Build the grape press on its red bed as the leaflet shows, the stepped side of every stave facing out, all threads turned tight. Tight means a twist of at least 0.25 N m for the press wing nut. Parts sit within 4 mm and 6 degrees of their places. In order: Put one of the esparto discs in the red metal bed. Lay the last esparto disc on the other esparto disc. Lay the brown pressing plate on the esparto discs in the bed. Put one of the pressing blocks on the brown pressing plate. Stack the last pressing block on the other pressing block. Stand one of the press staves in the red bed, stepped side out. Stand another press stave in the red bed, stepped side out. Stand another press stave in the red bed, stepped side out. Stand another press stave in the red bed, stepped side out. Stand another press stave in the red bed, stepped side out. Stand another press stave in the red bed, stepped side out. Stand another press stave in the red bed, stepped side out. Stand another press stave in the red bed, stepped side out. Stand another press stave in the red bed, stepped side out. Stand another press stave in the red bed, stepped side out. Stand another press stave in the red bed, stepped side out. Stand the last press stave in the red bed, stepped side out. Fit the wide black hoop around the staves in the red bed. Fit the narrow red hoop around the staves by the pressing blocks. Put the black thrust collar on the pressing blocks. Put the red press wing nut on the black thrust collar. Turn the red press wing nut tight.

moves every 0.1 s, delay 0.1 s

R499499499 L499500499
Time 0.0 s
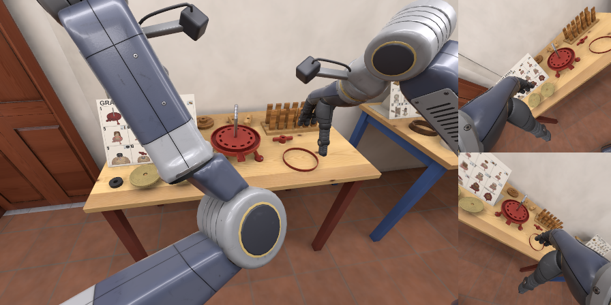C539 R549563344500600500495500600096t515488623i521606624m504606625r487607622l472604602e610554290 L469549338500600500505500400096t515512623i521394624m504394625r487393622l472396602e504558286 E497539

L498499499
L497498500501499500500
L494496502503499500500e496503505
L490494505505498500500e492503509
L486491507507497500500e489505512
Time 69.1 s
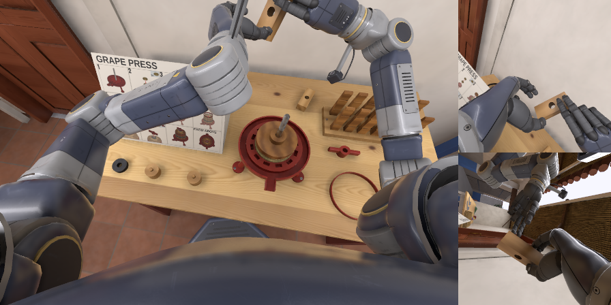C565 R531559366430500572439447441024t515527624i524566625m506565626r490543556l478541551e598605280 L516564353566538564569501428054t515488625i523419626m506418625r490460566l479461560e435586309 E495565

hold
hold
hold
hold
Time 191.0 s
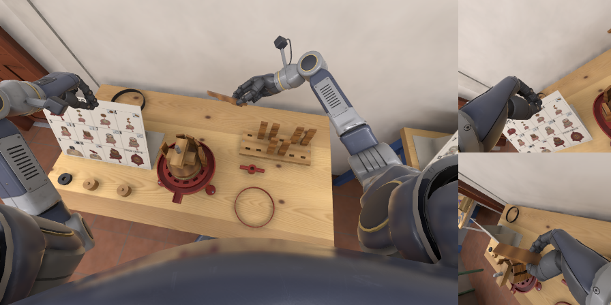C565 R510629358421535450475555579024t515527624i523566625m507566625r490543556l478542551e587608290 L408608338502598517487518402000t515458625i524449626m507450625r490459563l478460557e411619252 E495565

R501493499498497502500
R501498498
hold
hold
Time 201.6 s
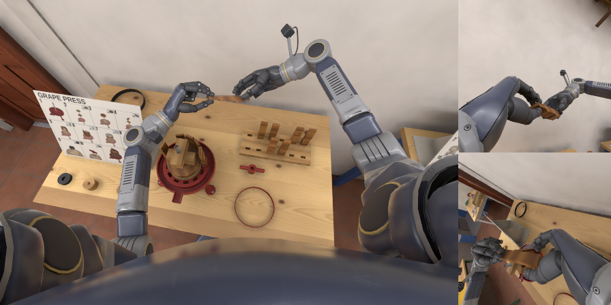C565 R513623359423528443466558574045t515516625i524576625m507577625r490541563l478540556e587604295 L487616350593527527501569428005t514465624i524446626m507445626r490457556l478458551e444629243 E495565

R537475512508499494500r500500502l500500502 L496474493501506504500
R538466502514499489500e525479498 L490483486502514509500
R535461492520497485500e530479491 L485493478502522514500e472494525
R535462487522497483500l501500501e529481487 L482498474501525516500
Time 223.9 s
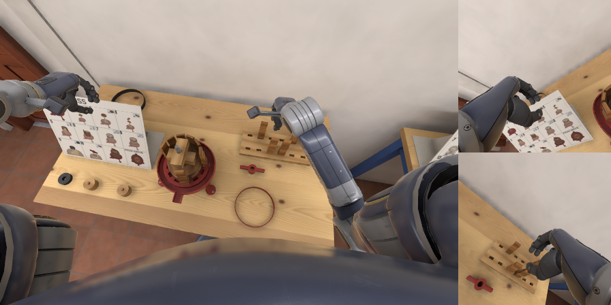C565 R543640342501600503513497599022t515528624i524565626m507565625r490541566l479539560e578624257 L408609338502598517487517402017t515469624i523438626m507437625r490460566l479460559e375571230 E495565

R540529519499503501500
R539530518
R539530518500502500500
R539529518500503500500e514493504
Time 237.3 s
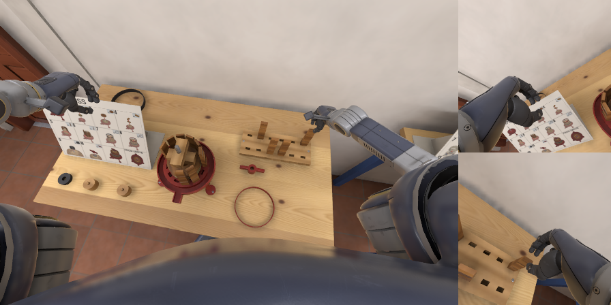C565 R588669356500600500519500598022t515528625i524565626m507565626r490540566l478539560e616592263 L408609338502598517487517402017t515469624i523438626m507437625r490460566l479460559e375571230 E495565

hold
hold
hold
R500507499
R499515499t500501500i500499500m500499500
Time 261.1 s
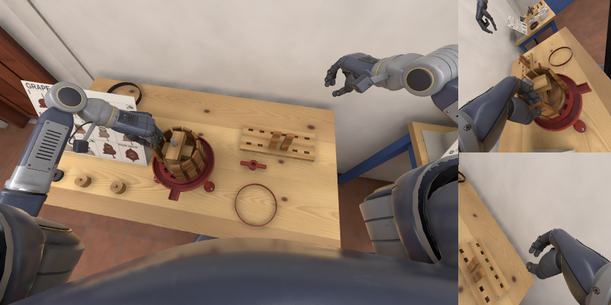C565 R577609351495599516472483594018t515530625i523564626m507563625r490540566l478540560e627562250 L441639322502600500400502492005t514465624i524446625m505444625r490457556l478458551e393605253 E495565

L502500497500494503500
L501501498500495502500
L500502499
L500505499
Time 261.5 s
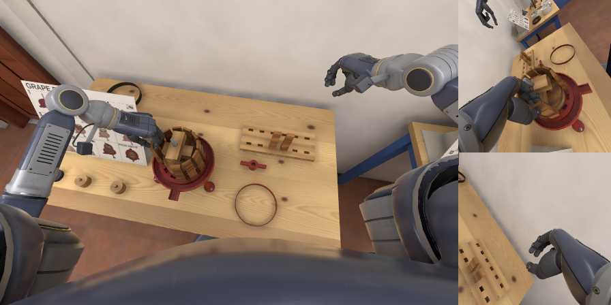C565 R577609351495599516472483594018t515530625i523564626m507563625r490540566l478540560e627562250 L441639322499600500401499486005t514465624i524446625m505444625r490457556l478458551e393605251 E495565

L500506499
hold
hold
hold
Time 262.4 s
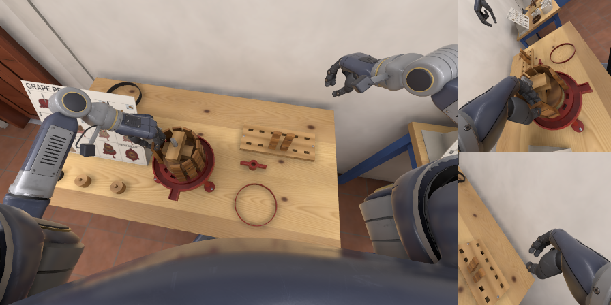C565 R577609351495599516472483594018t515530625i523564626m507563625r490540566l478540559e627562250 L441641322499600500401499486005t514465624i524446625m506444625r490457556l478458551e394606251 E495565

hold
hold
L501500499
hold
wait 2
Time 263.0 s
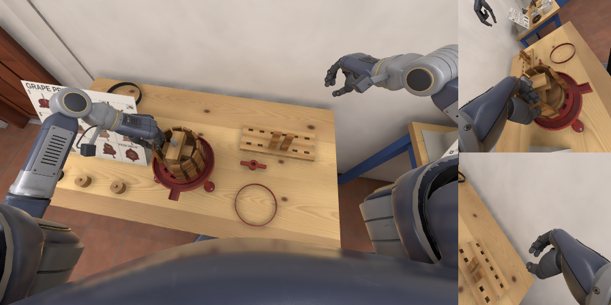C565 R577609351495599516472483594018t515530625i523564626m507563625r490540566l478540560e627562250 L441641322499600500401499486005t514465624i524446625m506444625r490457556l478458551e394606251 E495565

L499505498
L499510498t503485495i498508497m500507497
L499507498501501500500t501495499i499503499m500502499
Lt500501500i500499500m500499500
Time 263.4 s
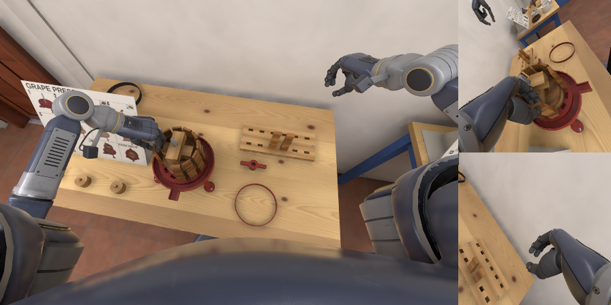C565 R577609351495599516472483594018t515530625i523564626m507563625r490540566l478540559e627562250 L441644322499600500401499487005t514465624i524445625m506444625r490457556l478458551e394607250 E495565

Lt500502500i500498500m500498500
Lt500503500i500497500m500497500
Lt500504500i500496500m500496500
Li500494500m500495500r500501504l500502504
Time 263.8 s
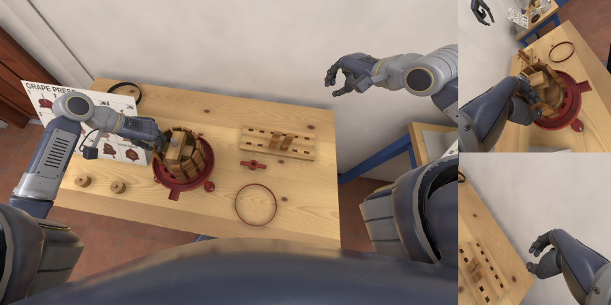C565 R577609351495599516472483594018t515530625i523564626m507563625r490540566l478540559e627562250 L441644322499600500401499487011t514468625i524442626m506441626r490457556l478458551e395607250 E495565

Lt501501500l500501503
Lr500502506l501502506
Lr500501503l501501504
R499500499500499500500 L500497499r500500502l501501504
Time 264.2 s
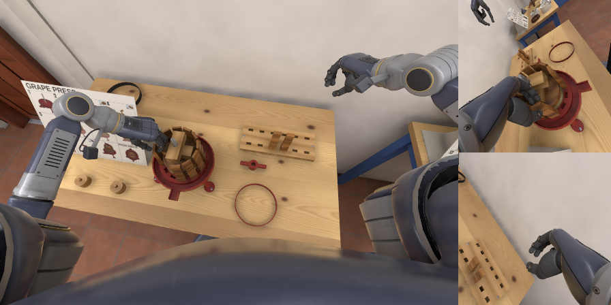C565 R577609351495599516472483594018t515530625i523564626m507563625r490540566l478540559e627562250 L441644322499600500401499487018t515470625i524437626m506437626r490459561l478461556e395607250 E495565

R498504498500492500500 L500482499r500500502
R497509497499484499500m500501500 L497467500500497499500l500500502e490488506
R496513497499476499500 L488466504501487498500r500500502
R494516497499471499500t500499500i500501500 L477471509501476497500r500500502
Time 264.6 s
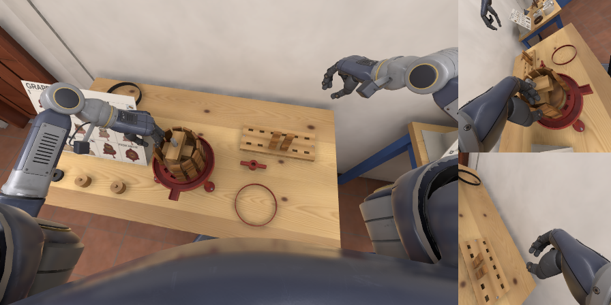C565 R576612350494599514456484589019t515530625i523564626m507564625r490540566l478540559e627563251 L440635322500600501401500483018t515470625i524437626m506437626r490459564l478461559e392605251 E495565

R493517496499469498500 L472476511501470496500
R493517496499469498500m500501500 L471478511502469496500
R493517496499469498500 L471479511503469496500r500500501e501502484
R493517497499468498500 L472479512503469497500e500500487
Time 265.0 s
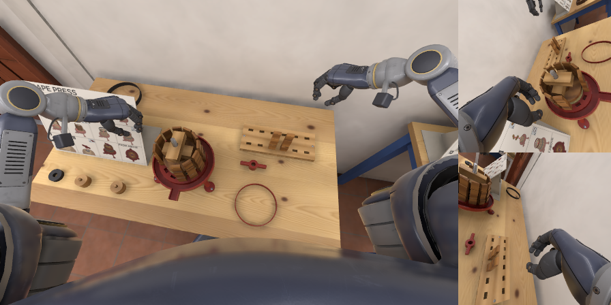C565 R573620349490599509421487560020t515529625i523564626m507564625r490540566l478540560e625573257 L429624328505600504419507442018t515470625i524437626m506437626r490459565l478461560e392605245 E495565

R493517497499468498500 L472479512503469498500e501501490
R493517497499469498500t500499500i500501500 L472480511504469498500e502502493
R493518497499469498500 L472480510504469498500e501501495
R493518496499469498500 L474480510504471498500
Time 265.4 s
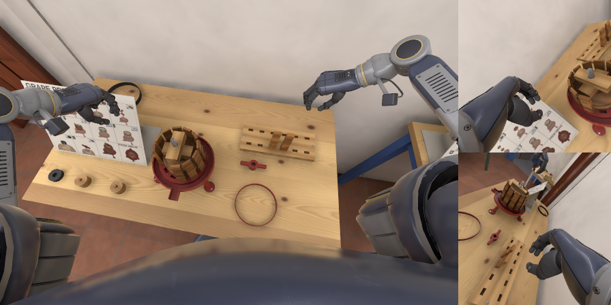C565 R570627348490600502402490516021t515529625i523565626m507565625r490540566l478540560e621576270 L416615334505599512455513411018t515470625i524437626m506437626r490459566l478461560e393605239 E495565

R493517496500469498500 L478483508503476499500
R493517496501469498500e484498533 L485488506502482499500
R493517496502469498500e483496532 L492494503502491500500
R493517496502469498500e481498530 L498498500501497500500
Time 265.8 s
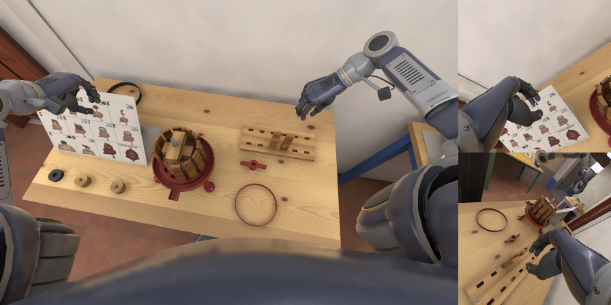C565 R567635346493600498405493469022t515528625i523565626m507565625r490540566l478540559e615577285 L408608338503599517487517402018t515470625i524437626m506437626r490459566l478461560e392605240 E495565

R493518496502469498500e479500529
R493518496502469498500e479500526
R493517496502469498500e478499526
R493517496501469498500e477499523
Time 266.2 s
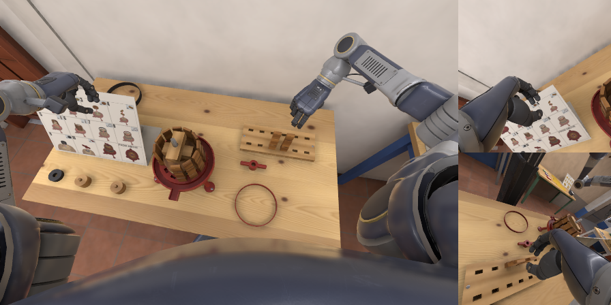C565 R564644345496600499430496428022t515528625i523565626m507565625r490540566l478540559e607577297 L408608338503598517488518402018t515470625i524437626m506437626r490459566l478461560e393606240 E495565

R493517496501469498500e477500521
R493518495502470498500e479501518
R495519496502476499500
R497519497501482499500
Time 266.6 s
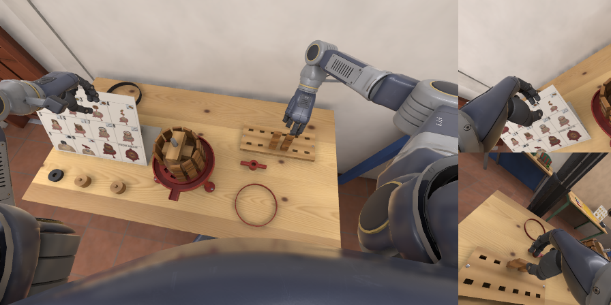C565 R561652344499600500469500405022t515528625i523565626m507565625r490540566l478540560e598576306 L408608338503598517488518402018t515470625i524437626m506437626r490459566l478461560e393606239 E495565

R499512498500490499500
R500504499
hold
hold
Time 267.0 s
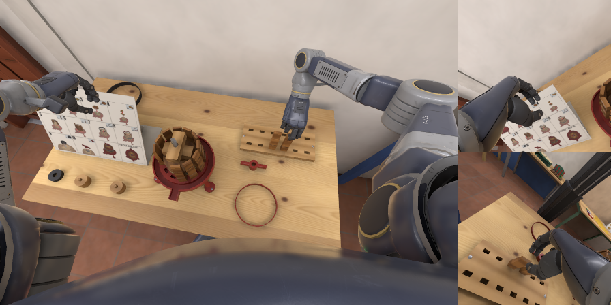C565 R560656343500600500482500402022t515528625i523565626m507565625r490540566l478540560e593578308 L408608338502598517488518402018t515470625i524437626m506437626r490459566l478461560e393605239 E495565

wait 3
R501499499
hold
R501500499
hold
hold
R500507499
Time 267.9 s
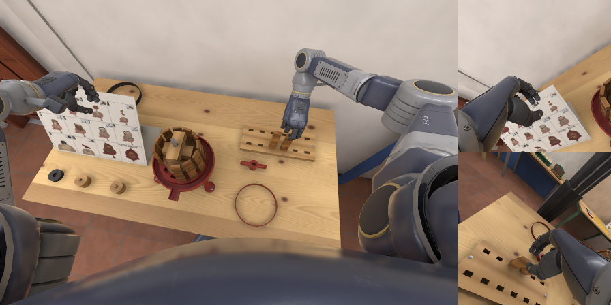C565 R560656343500600500481500402022t515528625i523565626m507565625r490540566l478540559e593578308 L408608338503598517488518402018t515470625i524437626m506437626r490459566l478461560e393606240 E495565

R501515499t500502500i500499500
R501517499t501507498i500496499m499497499r500500499
R501514499t500503500i500497500m500498500r499500500
R500509499t500505499i500497499m500497499r500500499
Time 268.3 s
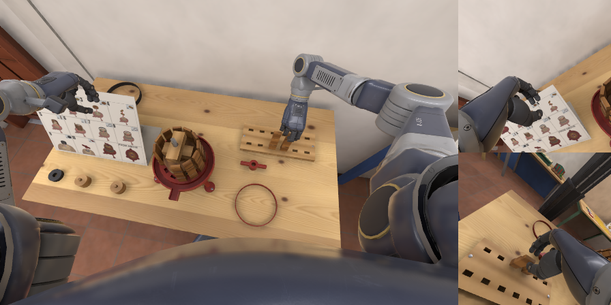C565 R561661343500600500481500402019t515531624i523564625m506564625r490540566l478540559e591581308 L408608338503598517488518402018t515470625i524437626m506437626r490459566l478461560e393605240 E495565

Rt501509497i499495498m500496498r500500497l500500498
Rt500498500i501500500m500500501r501500500l501500500
R501499498t499499501i501499501m500498501r500500501
Rt500498501i500502501m500501501
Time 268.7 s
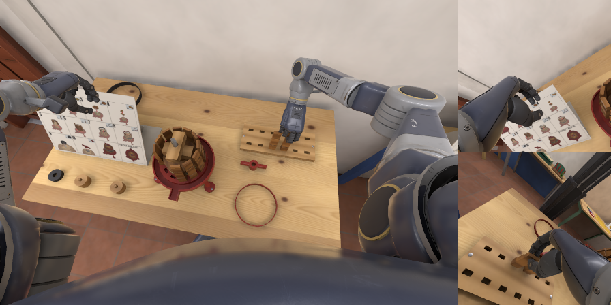C565 R560664343500600500481500402009t516536623i523560624m506561624r490540564l479540558e590582308 L408608338503598517488518402018t515470625i524437626m506437626r490459566l478461560e393606239 E495565

Rt501509498i499496499m500496498r500501499l500500499
Rt500502500i500497500m500497500r500500501l500499500
R500499499t500502501i500496500m500496500r500500501
Rt500502499i500499499m500499499r499500500
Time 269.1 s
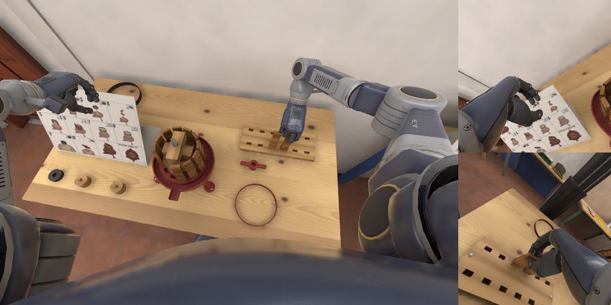C565 R561664343500600500481500402008t516537623i524559625m507559625r490540565l479539559e591582308 L408608338503598517488518402018t515470625i524437626m506437626r490459566l478461560e393605240 E495565

Rt501512496i499497498m499497498r500500497l500501498
Rt502519492i498494497m499494496l501500497
Rt502516494r500500497l501500497
Rt502515494i499491497m500492497r500500497l501500497
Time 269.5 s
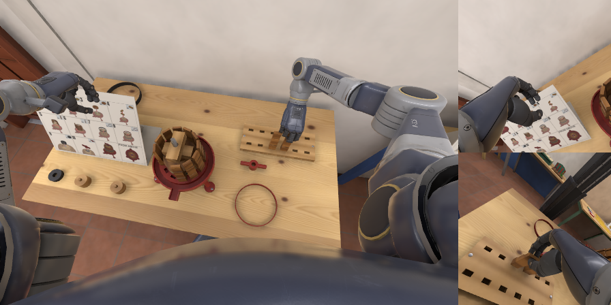C565 R561664343500600500481500402006t516538623i523559625m506559624r490540564l479539557e591582308 L408608338503598517488518402018t515470625i524437626m506437626r490459566l478461560e393605240 E495565

Rr500500497
Rr500500497l500500498
Rr500500497l500500498
R500497499
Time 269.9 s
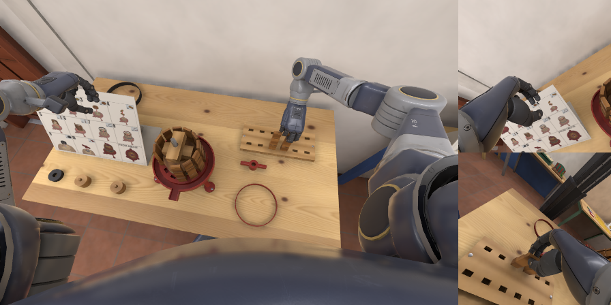C565 R561664343500600500481500402005t516538623i524559625m506558624r490540560l479539554e591582308 L408608338503598517488518402018t515470625i524437626m506437626r490459566l478461560e393605240 E495565

R500485499t501516494r500501498l500501498e505490501
R501471499e510484500
R501461499e512481499
R500455499r499501499l500501499e512480498
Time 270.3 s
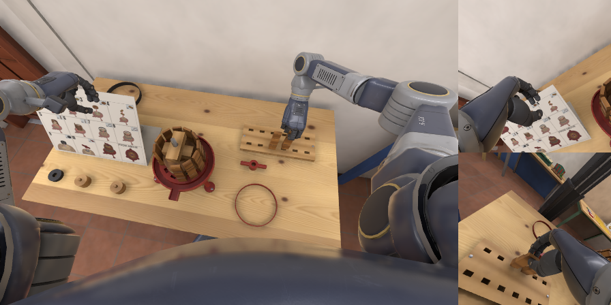C565 R561657343500600500481500402005t516538623i524559625m506558625r491540558l479540552e593579308 L408608338503598517488518402018t515470625i524437626m506437626r490459566l478461560e393605239 E495565

R500451499e511477499
R498449498500501500500e509474501
R490450496500502500500r500501499l500501500e506470502
R479455493500504501500e502476503
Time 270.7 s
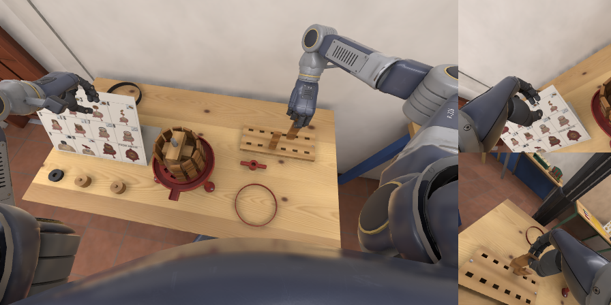C565 R560636343500600500481500402005t516539623i524559625m506558625r490541557l478541551e599568307 L408608338503598517488518402018t515470625i524437626m506437626r490459566l478461560e393606240 E495565

R467464489499506500500
R458474486499508500500
R453482485500509501500e490498508
R451487484500509501500e488498509
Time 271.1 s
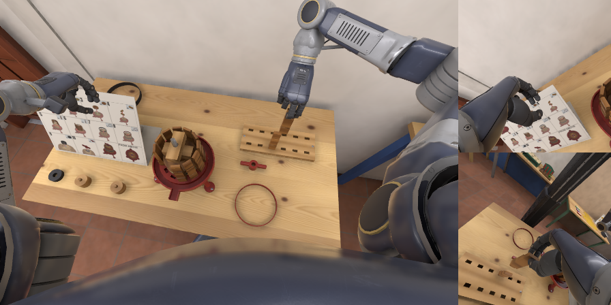C565 R546620340500600500472500404005t516539623i524559625m506558625r490542556l478542551e598562309 L408609338503598517488518402018t515470625i524437626m506437626r490459566l478461560e393606240 E495565

R450488484499510501500e484501511
R450489484499510501500e481502512
R451490484500509501500e480501512
R451490484500509501500e480500511
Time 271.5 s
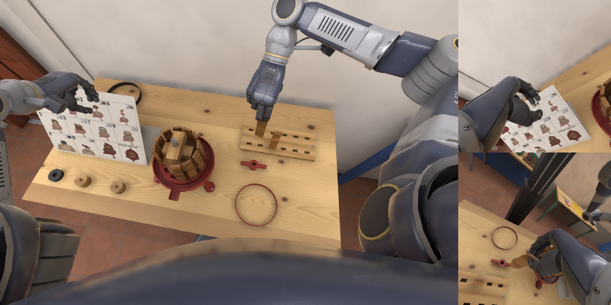C565 R524615333500600499459499409005t515539623i524558625m506558625r490542556l478542551e592561314 L408608338503598517488518402018t515470625i524437626m506437626r490459566l478461560e393605240 E495565

R451489484500510501500e477498512
R451489484500510501500e475496512
R451490484500510501500e474497511
R451489484500510501500e470497511
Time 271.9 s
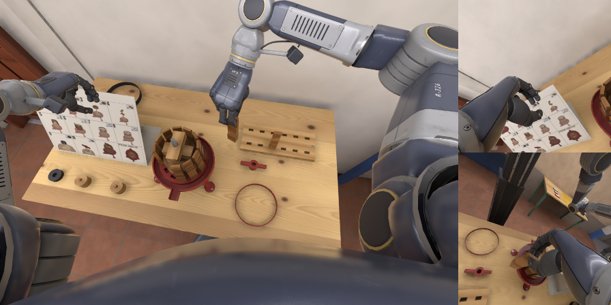C565 R502610327499600499446499416005t515539623i524558625m506558625r490542556l478542551e582560319 L408608338503598517488518402018t515470625i524437626m506437626r490459566l478461560e393605240 E495565

R451489484500509501500e468497510
R451489484500509501500e466494509
R452490484500510501500e467492507
R452490485500510501500e466493505
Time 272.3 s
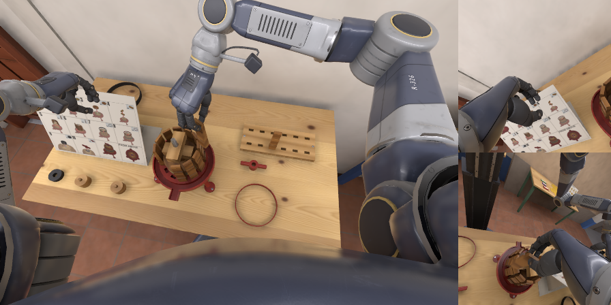C565 R480606320499600499435498424005t515539623i524558625m506558625r490542556l478542551e568557324 L408609338503598517488518402018t515470625i524437626m506437626r490459566l478461560e393606240 E495565

R452490485500510501500e463492504
R452492484500509501500e462493502
R452499485501509501500e462495499
R453507486501509501500e461499497
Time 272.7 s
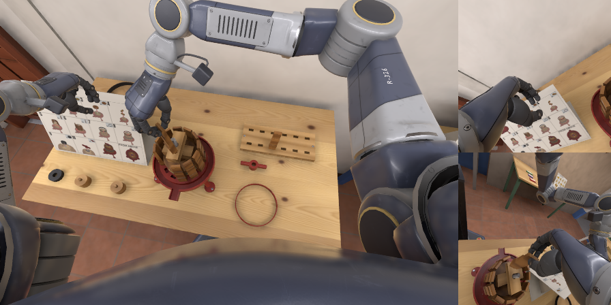C565 R458602314499600498424498435005t515539623i524558625m506558625r490542556l478542551e552554325 L408609338503598517488518402018t515470625i524437626m506437626r490459566l478461560e393606240 E495565

R462523487500508501500e468508496
R474537491500506501500
R487547496
R498551499e494529496
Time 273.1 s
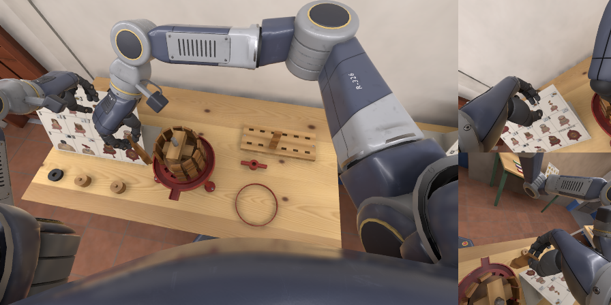C565 R440610309498600498417498444005t515539623i524558625m506558625r490542556l478542551e538556324 L408608338503598517488518402018t515470625i524437626m506437626r490459566l478461560e393605240 E495565

R506550501e500528496
R509545504e504526496
R513534507e508520498
R515522509
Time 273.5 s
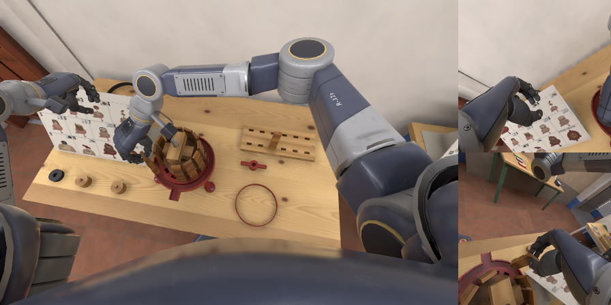C565 R440633310498600498417497444005t515539623i524558625m506558625r490542556l478542551e537569322 L408609338503598517488518402018t515470625i524437626m506437626r490459566l478461560e393606240 E495565

R511510505
R505502501t503516494i498492498m499492496r500501499 L501499499
hold
hold
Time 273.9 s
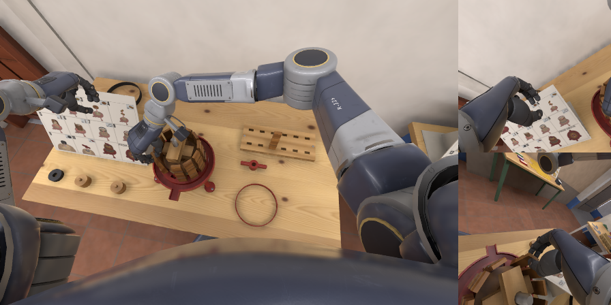C565 R444639312498600498417497444005t516539623i524559625m506558625r490542556l478542551e540573322 L408608338503598517488518402018t515470625i524437626m506437626r490459566l478461560e393605240 E495565

hold
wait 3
R502499499
hold
R502499499
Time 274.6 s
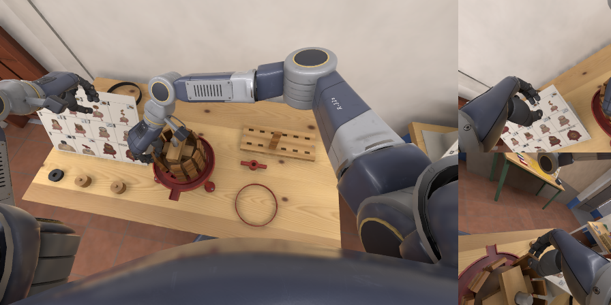C565 R444639312498600499417497444005t516539623i523559625m506558624r490543556l478542551e541573322 L408608338503598517488518402018t515470625i524437626m506437626r490459566l478461560e393605240 E495565

hold
Rt501515494
hold
R501500501499498500500
R502500503495494501500
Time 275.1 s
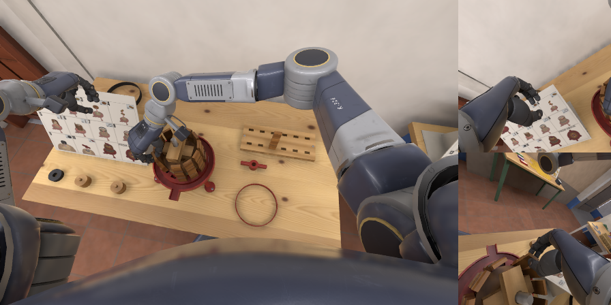C565 R445639313498600498417497444005t516539623i523559625m506558624r490543556l478542551e541573322 L408608338503598517488518402018t515470625i524437626m506437626r490459566l478461560e393605240 E495565

R502501503494494502500
R502502502497497501500
R502503499
R501504498
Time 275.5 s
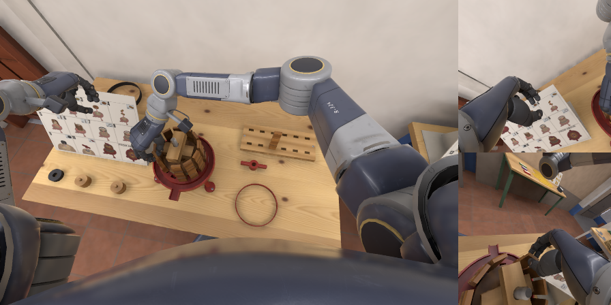C565 R445640314497600492421493439005t516539623i523559625m506558624r490543556l478542551e539576321 L408608338503598517488518402018t515470625i524437626m506437626r490459566l478461560e393605240 E495565

R501505499
hold
hold
hold
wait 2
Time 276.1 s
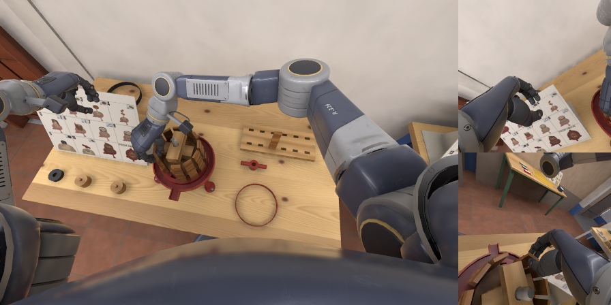C565 R445641314497600492421493439005t516539623i523559625m506558624r490543556l478542551e539577320 L408608338503598517488518402018t515470625i524437626m506437626r490459566l478461560e393605240 E495565

R501504498
R501509498t500511496i499493498m500494498
R501507498t500504499i500498499m500498499
R501502499501501500500t500499500i500501500m500501500
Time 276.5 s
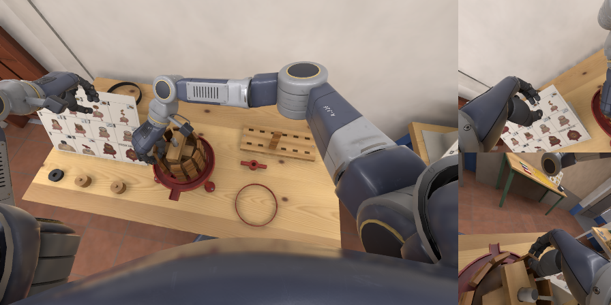C565 R445644313497600492421493439006t515538623i523559625m506558625r490543556l478542551e539578320 L408608338503598517488518402018t515470625i524437626m506437626r490459566l478461560e393605240 E495565

Rt500498500i500502500m500502500
Rt500497500i500503500m500503500
Ri500503500
Rt500498500i500502500r500500501l500500501
Rt500497500r500498504l501498503
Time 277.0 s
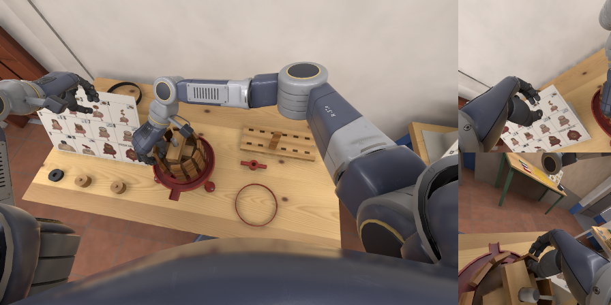C565 R445644313497600493420493440012t515535624i523562625m506562625r490543556l478542551e539579320 L408608338503598517488518402018t515470625i524437626m506437626r490459566l478461560e393605240 E495565

R502496499t500497501m500501501r500497505l501497504
R502482499t500497501r500499506l500499504e502489504
R504467500500499501500m500501500r500500503l500500503e505481507
R519465505500496500500t500499500r500500502l500500503e516480508
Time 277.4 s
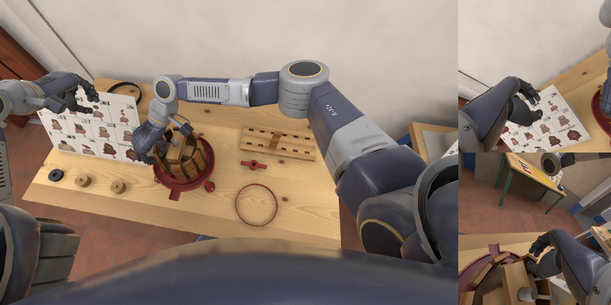C565 R445641313497600493420493440017t515532624i523563625m506563626r490540561l478539555e539576321 L408608338503598517488518402018t515470625i524437626m506437626r490459566l478461560e393605240 E495565

R536470510500493500500t500499500i500501500m500501500r500500502
R545474513501491500500r500500502l500500502
R548476514501491499500t500499500m500501500r500500502e532487504
R549477514501490499500t500499500r500500502l501500501e531487502
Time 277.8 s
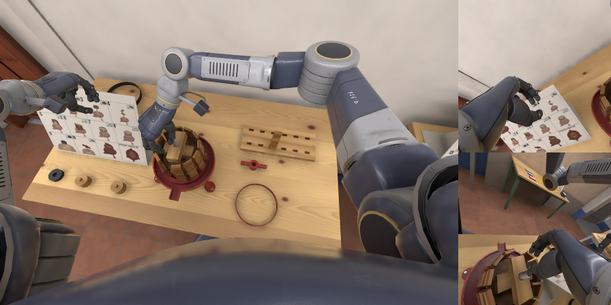C565 R458627317497600494426493433018t515530624i523564625m506564625r490541564l478539558e551570324 L408608338503598517488518402018t515470625i524437626m506437626r490459566l478461560e393606240 E495565

R548478514501490499500e530489500
R549482514501490499500e529491498
R550488515500490499500t500499500i500501500m500501500e529493496
R552495516500490500500e527497495
